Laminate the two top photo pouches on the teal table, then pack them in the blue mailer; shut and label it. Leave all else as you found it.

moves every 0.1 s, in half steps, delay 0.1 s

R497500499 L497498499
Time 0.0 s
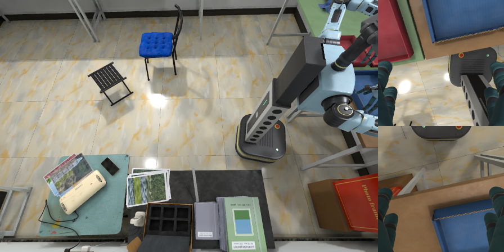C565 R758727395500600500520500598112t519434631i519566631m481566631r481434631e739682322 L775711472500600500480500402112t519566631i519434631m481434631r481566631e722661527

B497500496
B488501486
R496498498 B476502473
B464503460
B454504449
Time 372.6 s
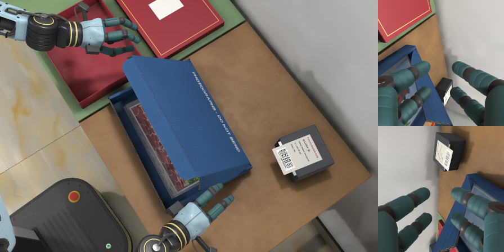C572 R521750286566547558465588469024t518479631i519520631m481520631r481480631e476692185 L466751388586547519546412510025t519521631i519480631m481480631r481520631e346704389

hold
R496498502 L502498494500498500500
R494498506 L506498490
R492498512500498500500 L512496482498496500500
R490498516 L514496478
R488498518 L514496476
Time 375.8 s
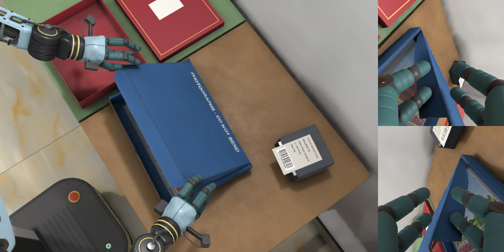C572 R510759292554548569483586453024t518479631i519520631m481520631r481480631e475698186 L466759376586551506551415488025t519521631i519480631m481480631r481520631e348705389

R472544492490480490500 L480548484508518506500
R474546494490480490500 L480548484506514506500
R476546494492482490500 L482548486504512506500
R478546496492484490500m500497499 L484546486502510504500m500501500
R480544496494486492500 L486546488500508504500
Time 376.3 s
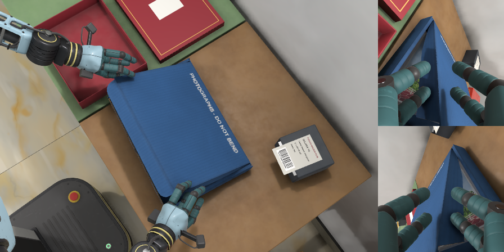C572 R506768290548549573497584445024t518479631i519520631m481520631r481480631e473701186 L462769373584554499553418478025t519521631i519480631m481478632r481520631e348706389

R482544496494490492500 L488544490m500502500
R484544496494492494500 L488544490500502502500
R484542496m500497499 L490544492m500503499
R486542496498496498500 L492544492500500502500
R490536496 L492538494m500503499
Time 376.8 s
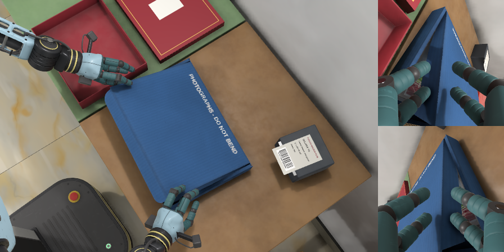C572 R503778290546550574505581442024t518479631i519520631m481520631r481480631e471707187 L460779372583556497553419476025t519521631i519480631m481479631r481520631e349710386

R492528498 L494528494
R494518498 L496518494
Lm500502500
R496504500m500499500 L498504496
hold
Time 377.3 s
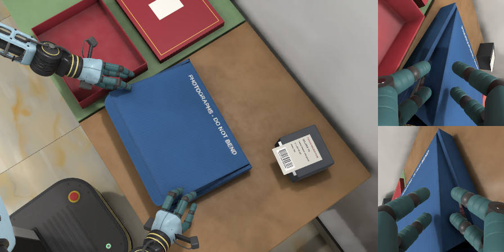C572 R502782289545550574506581442024t518479631i519520631m481519631r481480631e469709187 L459783372583556497554419476025t519521631i519480631m481480631r481520631e349713385

hold
hold
R498500500 L498500500
R498502498
R500502496 L496498504
R500504494m500500501 L496498506m500502500
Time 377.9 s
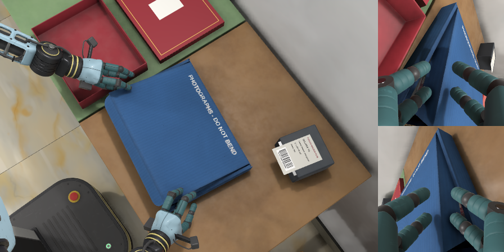C572 R502782289545550574506581442024t518479631i519520631m481519631r481480631e469709187 L459783372583556497554419476025t519521631i519480631m481480631r481520631e349713385

R502506494 L494494510
R502508494 L490490512
R500506496m500501500 L480480510496494502500
R498504498 L470472502490488504500m500499500
R498502498 L460462490484478506500
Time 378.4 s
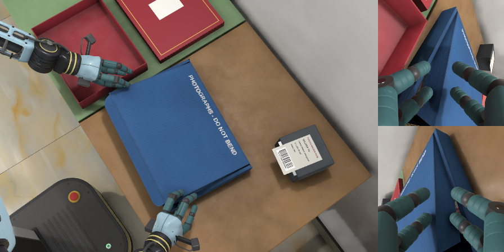C572 R502784288545550574505581442024t518479631i519520631m481520631r481480631e468710187 L457781374582556498555419478025t519521631i519480631m481482631r481520631e346710386

L454456476478472506500m500498500
L452456460476468508500e454488494
L454460442478468508500
L460468418484470510500
Rr500501499 L466476396490472510500
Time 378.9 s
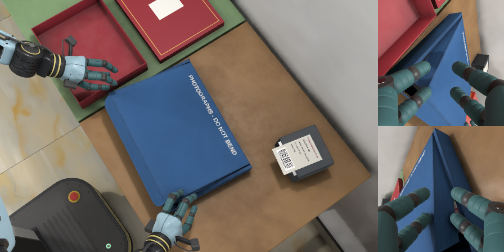C572 R502784288545550574505581442024t518479631i519520631m481520631r481479631e468710187 L448773367579561506561421502025t519521631i519480631m481480631r481520631e338708385

L474482380494474510500
L482486372496474508500
L500494372498476508500
L520502372500476506500
Rr500502500 L540512376500478506500
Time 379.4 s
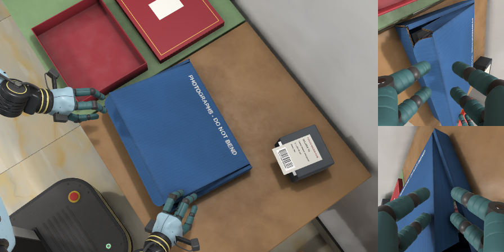C572 R502784288545550574505581442024t518479631i519520631m481520631r481479631e469710187 L444770343573567517565425516025t519521631i519480631m481480631r481520631e345723376

L554518378498478504500
L562518380498480504500
L564520382498480504500
L562518388500482502500
L558518398500484502500
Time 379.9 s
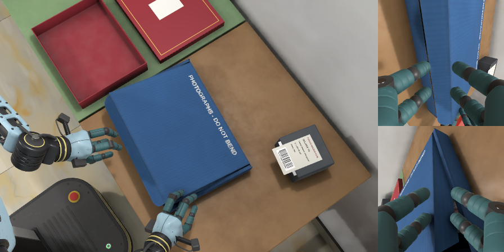C572 R502784288545550574505581442024t518479631i519520631m481520631r481479631e469710187 L456774319567569528564428527025t519521631i519480631m481480631r481520631e365740353

L552516412500488500500
Rr500503500 L546514426498490500500
L536510446498492500500
Rr500503499 L524508464
L512504480
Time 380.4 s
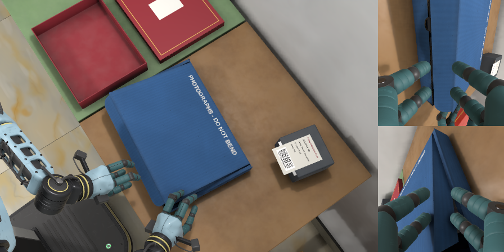C572 R503784288545550574505581442024t518479631i519520631m481520631r481479632e469710187 L466778302564569534561428532025t519521631i519480631m481480631r481520631e377742337

hold
Rr500503499
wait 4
L498500502
hold
hold
R498498500 L496498502
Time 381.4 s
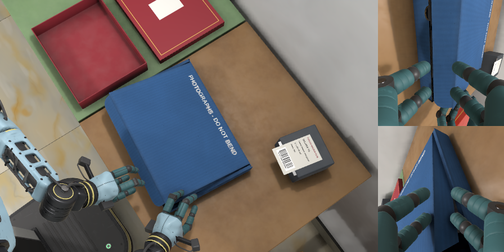C572 R503784288545550574505581442024t518479631i519520631m481520631r481480631e469710187 L468778301564570533561428533025t519521631i519480631m481480631r481520631e378742336

Re502502498 Le500510498
Re506504496 Le502520498
Re512508492 L498498500e504530498
Re514508492 Le506536498
Re514510492 Le508540498
Re512510494 L498500500e508536498
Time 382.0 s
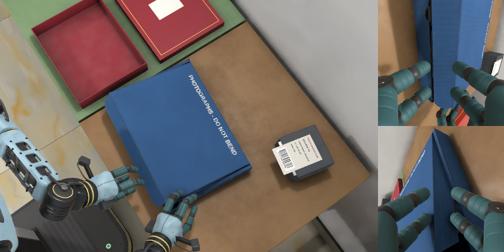C572 R503784288545550574505581442024t518479631i519520631m481520631r481480631e471712186 L468778301563570533562428533025t519521631i519480631m481480631r481520631e379748336

Re510508496 Le506528498
Rr500504500
hold
hold
Rr500503499
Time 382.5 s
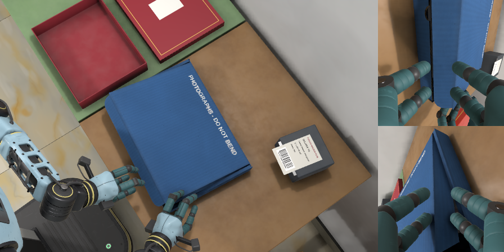C572 R503784288545550574505581442024t518479631i519520631m481520631r481481631e472712185 L468778301564570533561428533025t519521631i519480631m481480631r481520631e379751336

hold
Rr500502499
Rr500502499
L498500502t500503500i500497500m500497500r500504500
Rr500502499 L502504502
L506508506500500502500i500497500r500503500
L510512508498500504500
R498500500 L514516510
L516514512498500504500
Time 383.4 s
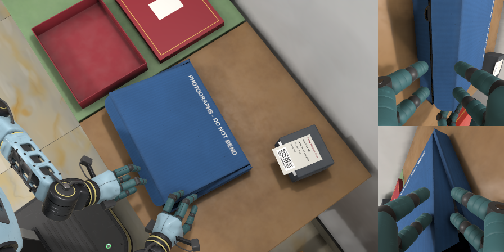C572 R503784288545550574505581442024t518479631i519520631m481520631r481480631e472712185 L469780302563571533562429533031t519524631i519477631m481477631r481523631e380751336

L516512512498500504500
L516508510
L514504508498500502500
L512502508
hold
